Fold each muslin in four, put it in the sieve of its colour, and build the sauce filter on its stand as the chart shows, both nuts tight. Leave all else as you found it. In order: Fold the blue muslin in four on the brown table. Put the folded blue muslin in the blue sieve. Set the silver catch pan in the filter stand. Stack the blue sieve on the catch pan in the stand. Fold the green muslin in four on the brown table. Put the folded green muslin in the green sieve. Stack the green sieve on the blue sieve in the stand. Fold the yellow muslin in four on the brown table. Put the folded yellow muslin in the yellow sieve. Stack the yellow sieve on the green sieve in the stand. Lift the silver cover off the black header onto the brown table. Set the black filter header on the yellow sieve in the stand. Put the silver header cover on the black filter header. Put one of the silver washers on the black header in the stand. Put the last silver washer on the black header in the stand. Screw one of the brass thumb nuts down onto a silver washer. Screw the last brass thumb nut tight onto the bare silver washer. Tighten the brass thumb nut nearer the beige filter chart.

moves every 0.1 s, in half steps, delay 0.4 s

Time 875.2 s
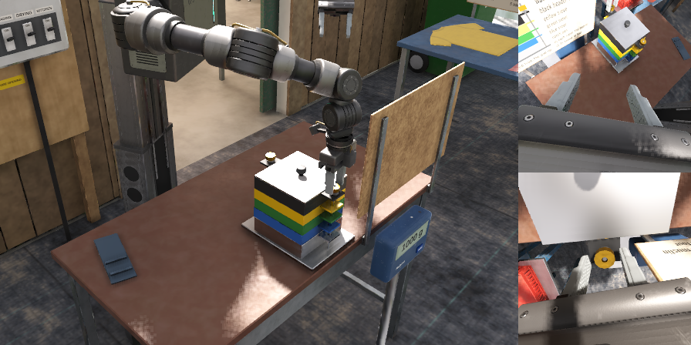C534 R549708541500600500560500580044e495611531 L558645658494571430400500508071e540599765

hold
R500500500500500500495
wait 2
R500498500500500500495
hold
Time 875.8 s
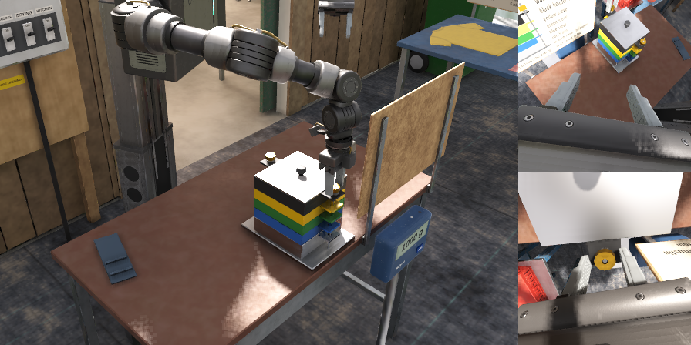C534 R549709541500600500560500580044e495612530 L558645658494571430400500508071e540599765

R500500500500500500495
hold
R500500500500500500495
hold
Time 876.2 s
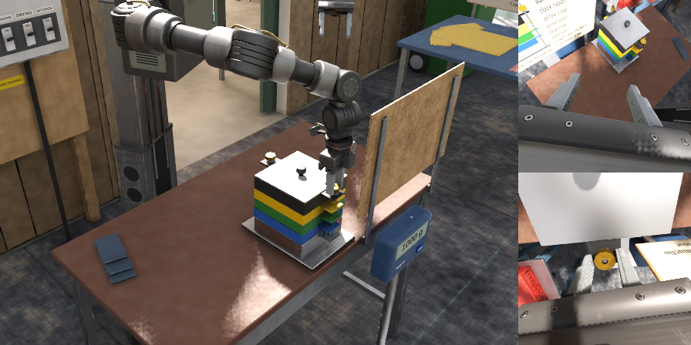C534 R549709541500600500560500580034e495612531 L558645658494571430400500508071e540599765

hold
hold
hold
hold
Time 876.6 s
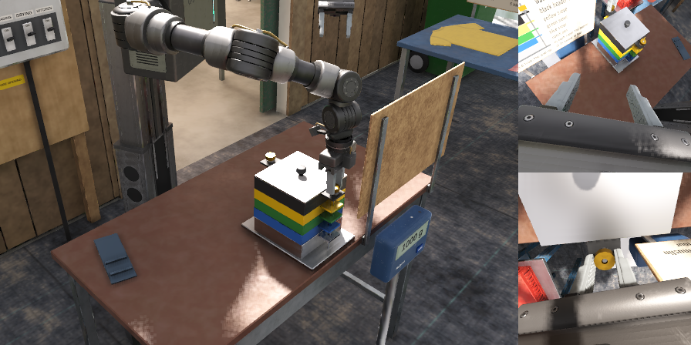C534 R549709541500600500560500580029e495612531 L558645658494571430400500508071e540599765

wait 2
R500500500500506500500
R500500500500520500500
R500500500500530500500
R500500500500534500500
R500500500500534500500
R500500500500534500500
R500500500500534500500
R500500500500534500500
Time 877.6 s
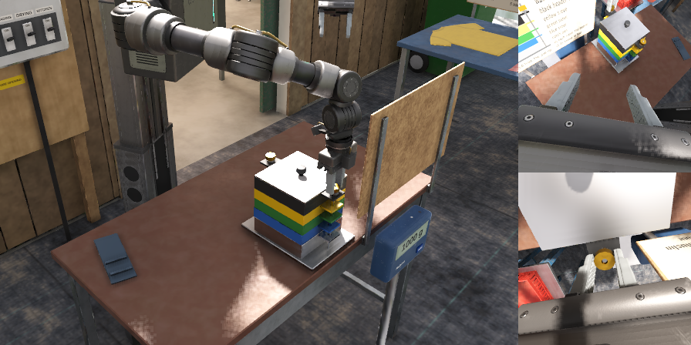C534 R549709541500600500568500573029e495612530 L558645658494571430400500508071e540599765

R500500500500534500500
R500500500500534500500
R500500500500534500500
R500500500500534500500
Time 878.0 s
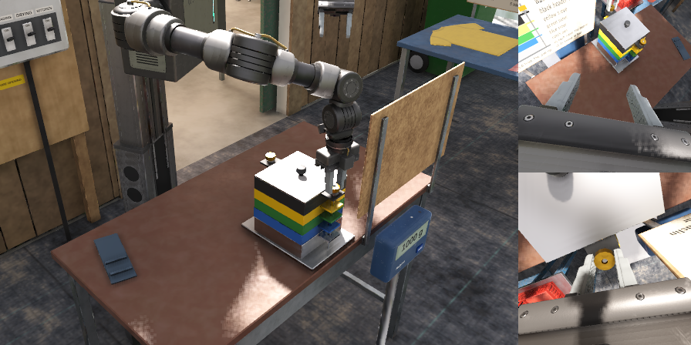C534 R549709541500600500583500555029e494614530 L558645658494571430400500508071e540599765

R500500500500534500500
R500500500500534500500
R500500500500534500500
R500500500500534500500
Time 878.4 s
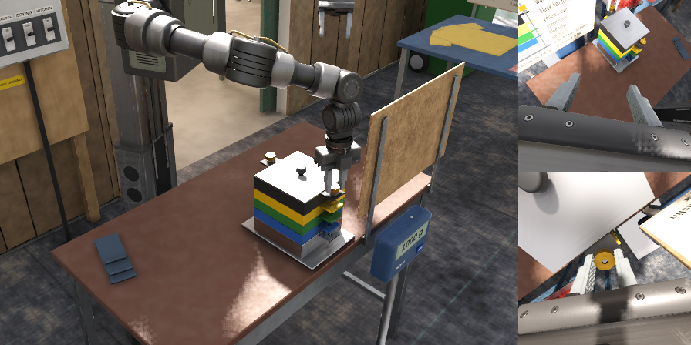C534 R549709541500600500594500534029e494616529 L558645658494571430400500508071e540599765

R500500500500534500500
R500500500500534500500
R500500500500526500500
hold
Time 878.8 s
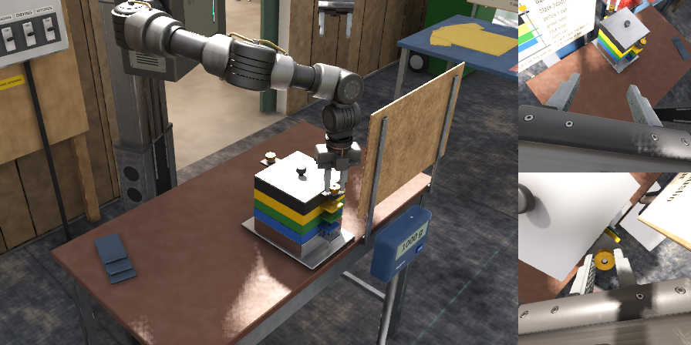C534 R549709541500600500599500512029e494617529 L558645658494571430400500508071e540599765

hold
hold
R500500500500518500500
R500500500500546500500
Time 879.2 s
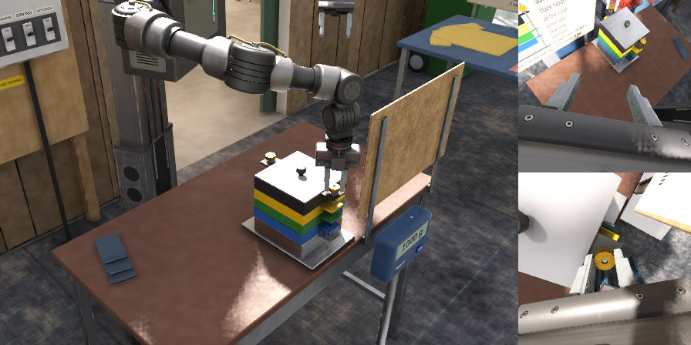C534 R549709541500600500599500490029e493619529 L558645658494571430400500508071e540599765

R500500500500570500500
R500500500500580500500
R500500500502582499500
R500500500502584499500
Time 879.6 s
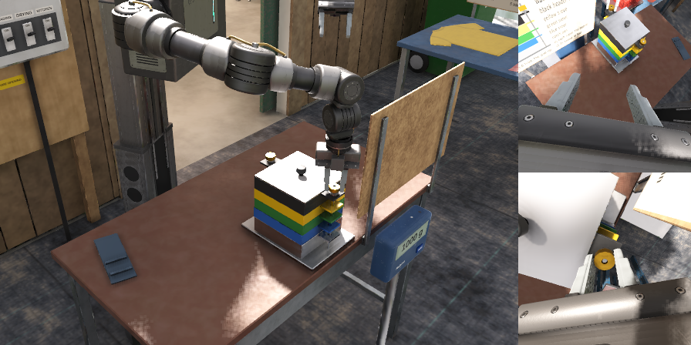C534 R549709541500600500599500485029e493619529 L558645658494571430400500508071e540599765

R498500501501582502500
R498500501501582502500
R498500501501582502500
R500500500500582500500
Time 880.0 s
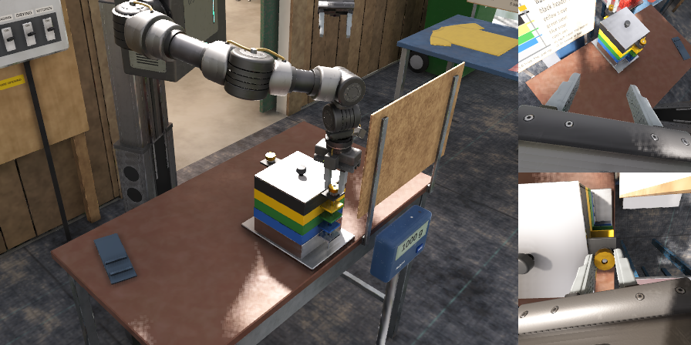C534 R549709541500600500579500439029e493622528 L558645658494571430400500508071e540599765

R500500500502580499500
R500500500502582499500
R500500500500582500500
R500500500500582500500
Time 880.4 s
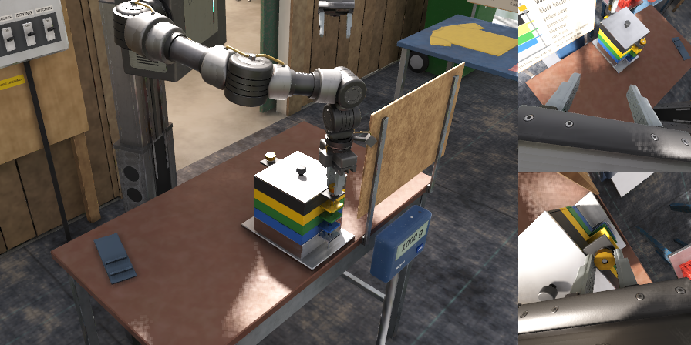C534 R549709541500600500534500406029e492625529 L558645658494571430400500508071e540599765

R500500500500580500500
R500500500500564500500
R498500501500536500500
hold
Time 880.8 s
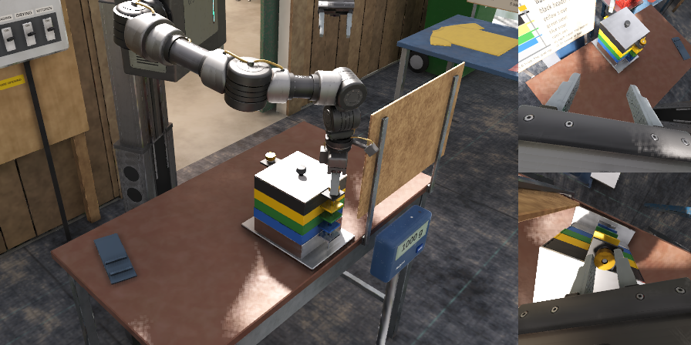C534 R549709541500600500479500402029e492628529 L558645658494571430400500508071e540599765

hold
hold
R498500501500500500516
hold
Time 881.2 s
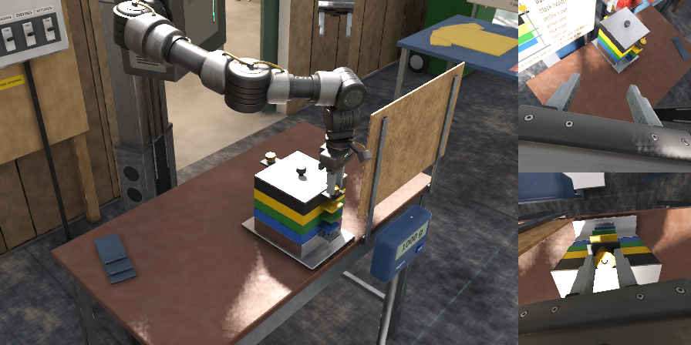C534 R549709541500600500440500420029e492629529 L558645658494571430400500508071e540599765

hold
R500498500
hold
hold
hold
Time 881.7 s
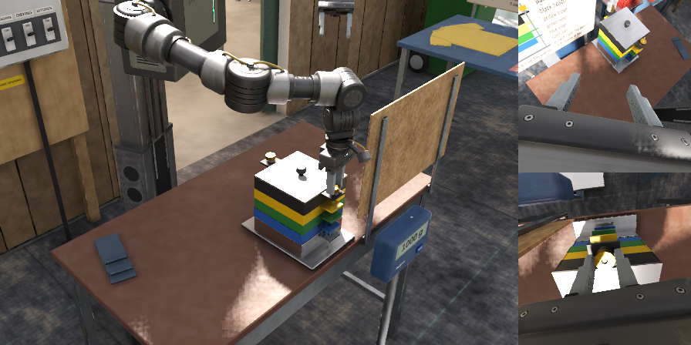C534 R549709541500600500440500420037e492629529 L558645658494571430400500508071e540599765

R500500500500492500500
R500500500500450500500
R500500500500404500500
R500500500499376498500
R500500500500368500500
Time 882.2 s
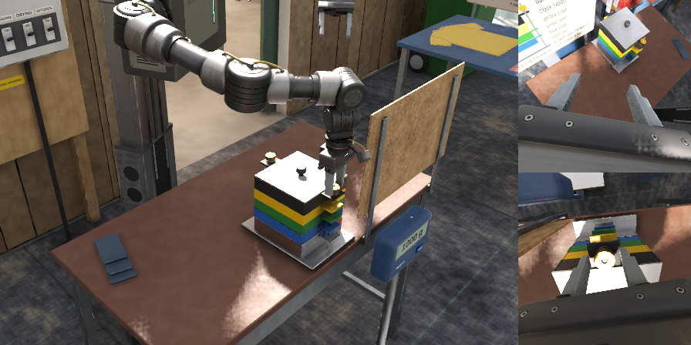C534 R549709541500600500440500420045e492629529 L558645658494571430400500508071e540599765

R500498500500368500500
R500498500500368500500
R500500500501368497500
R499500498500368500500
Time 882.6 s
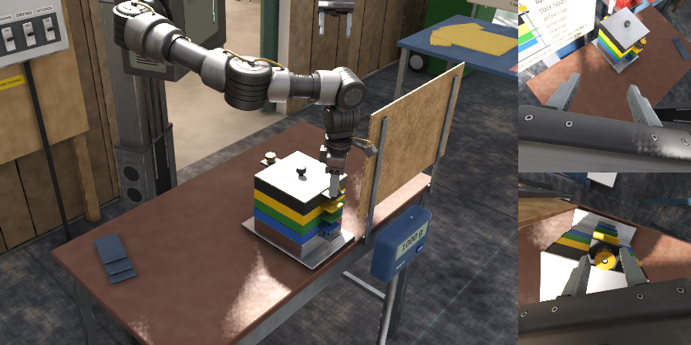C534 R549709541500600500488500401045e492627528 L558645658494571430400500508071e540599765

R497500499500368500500
R500498500499368498500
R501500502499368498500
R500500500500368500500
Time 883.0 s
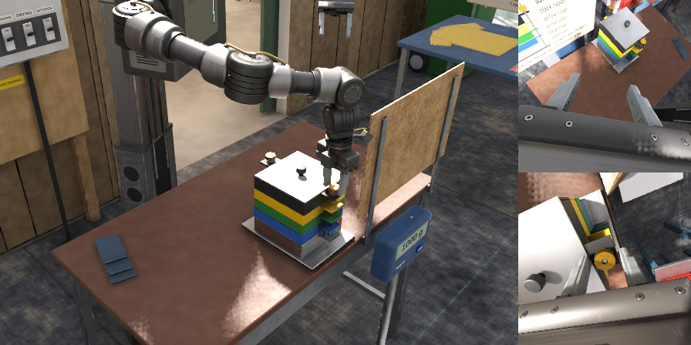C534 R549709541501600501570500429045e492623528 L558645658494571430400500508071e540599765

R499500503500368500500
R500498500500376500500
R500498500500418500500
hold
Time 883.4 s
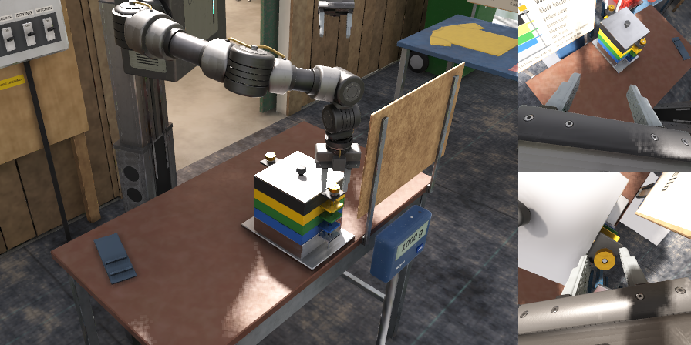C534 R549709541500600501599499511045e493619528 L558645658494571430400500508071e540599765

hold
hold
hold
R498500501500500500495
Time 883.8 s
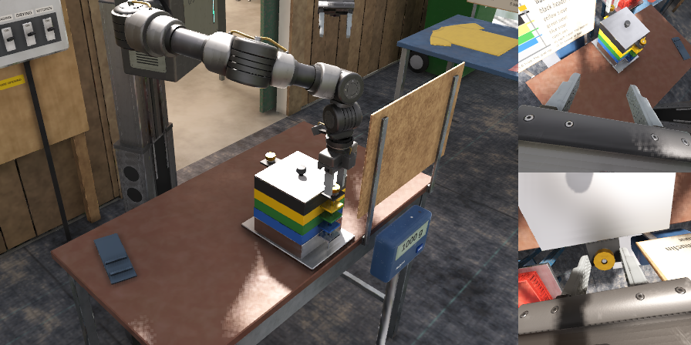C534 R549709541499600501563500578045e494615530 L558645658494571430400500508071e540599765

hold
R500500500500500500495
hold
R500500500500500500495
hold
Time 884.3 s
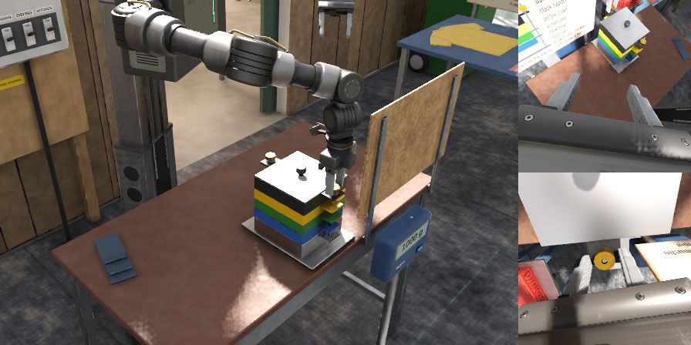C534 R549709541499600501560500580040e494615530 L558645658494571430400500508071e540599765

R500500500500500500495
hold
R500500500499500498495
hold
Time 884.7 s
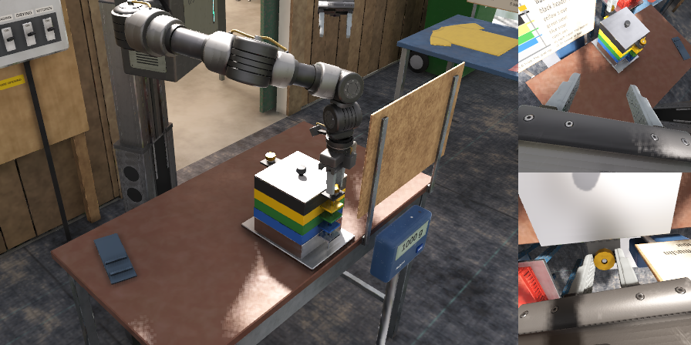C534 R549709541499600501560500580031e494615530 L558645658494571430400500508071e540599765

hold
hold
hold
hold
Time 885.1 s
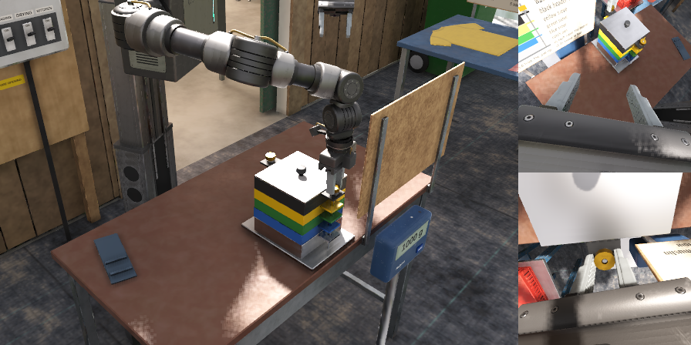C534 R549709541500600501560500580029e494615530 L558645658494571430400500508071e540599765

hold
R500500500502518499500
R500500500502550499500
R500500500500576500500
R500500500500586500500
R500500500500588500500
R500500500500588500500
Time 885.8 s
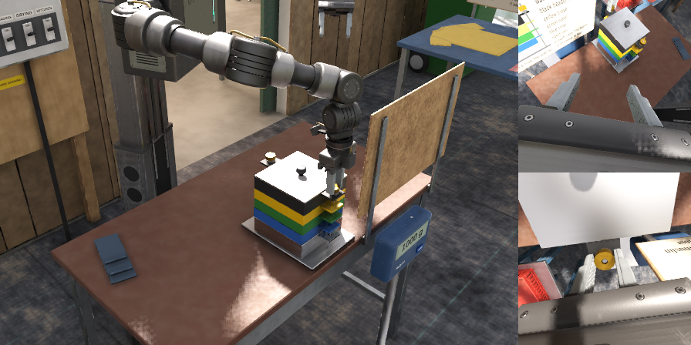C534 R549709541500600501566500575029e494615529 L558645658494571430400500508071e540599765

R500500500500586500500
R500500500502588499500
R500500500502588499500
R500500500500586500500
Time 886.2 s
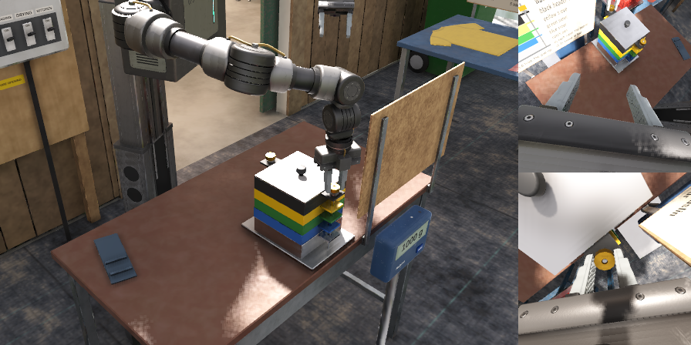C534 R549709541500600501597500526029e493619529 L558645658494571430400500508071e540599765

R500500500501586502500
R500500500501588502500
R500500500500590500500
R500500500500588500500
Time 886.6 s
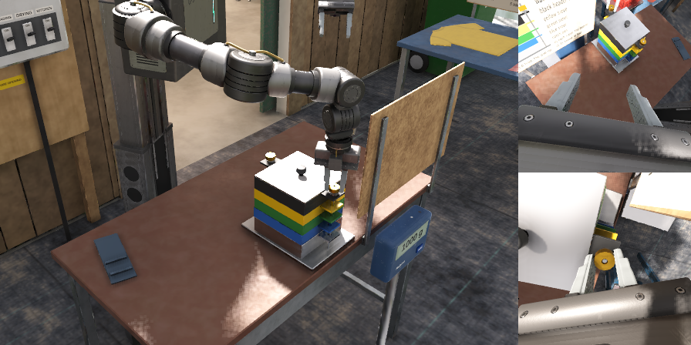C534 R549709541501600501595500468029e492623528 L558645658494571430400500508071e540599765

R500500500500586500500
R500500500500588500500
R498500501500588500500
R498500501500588500500
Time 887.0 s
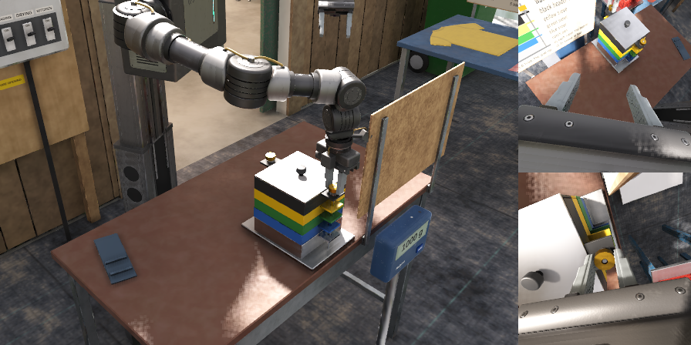C534 R549709541501600500560500420029e492626528 L558645658494571430400500508071e540599765

R498500501501588502500
R498500501501588502500
R498500501500586500500
R498500501500568500500
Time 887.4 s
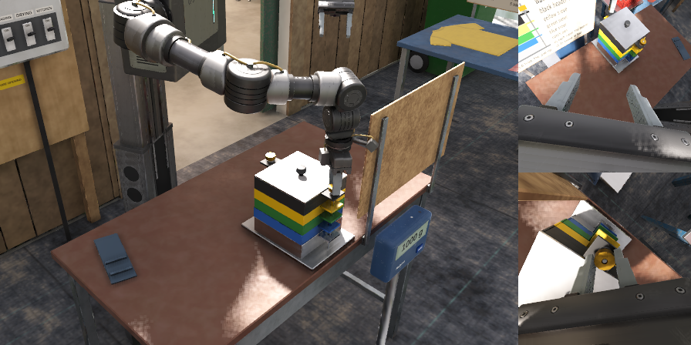C534 R549709541501600500504500400029e492629528 L558645658494571430400500508071e540599765

R498500501500538500500
hold
R498500501500502500500
hold
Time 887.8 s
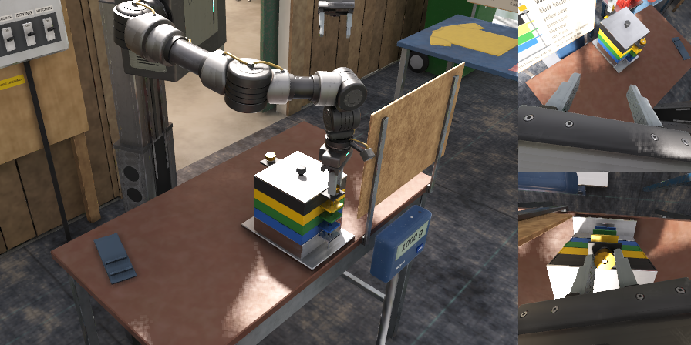C534 R549709541500600500448500414029e492629529 L558645658494571430400500508071e540599765

hold
R500500500500500500516
hold
hold
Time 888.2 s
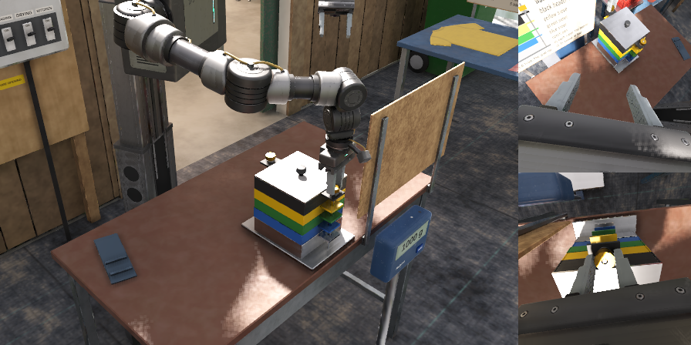C534 R549709541500600500440500420029e492629529 L558645658494571430400500508071e540599765

hold
hold
hold
R498498501500474500500
R498498501500426500500
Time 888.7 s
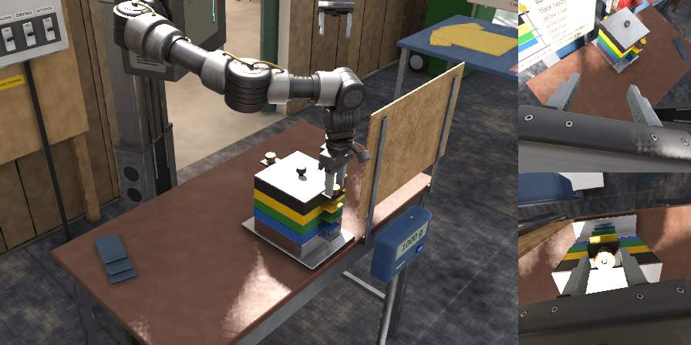C534 R549709541500600500439500420045e492629529 L558645658494571430400500508071e540599765

R500498500500386500500
R499500498499370498500
R500500500499368498500
R500500500500368500500
R502500499500368500500
